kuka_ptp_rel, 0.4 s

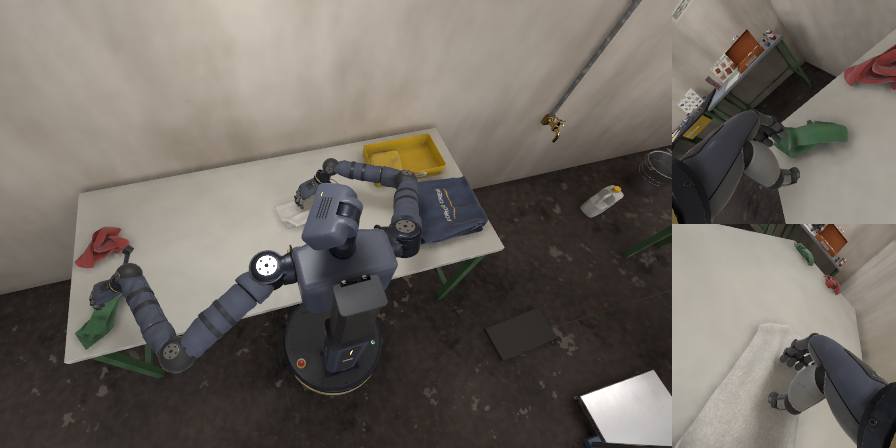R joints 70 29 -84 90 100 -57 -49, 485 3 839, 0 4 -100, -18 98 4, 50, tips 15 14 124, 21 79 125, 4 79 125, -13 80 122, -27 81 109. L joints 94 125 -97 103 45 -70 72, 205 768 953, 1 13 -99, -8 -99 -13, 50, tips 15 -15 124, 21 -79 125, 4 -79 125, -13 -80 122, -28 -81 109. Torso joints 661. Base. Camera -368 184 2170, 47 -18 -87, -28 -96 5

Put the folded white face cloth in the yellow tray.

R: PTP_REL {A1 -1.53, A2 -0.52, A3 -0.22, A4 -1.36, A5 -0.29, A6 0.52, A7 -1.22}
R: GRIP(50.2)
L: GRIP(49.8)
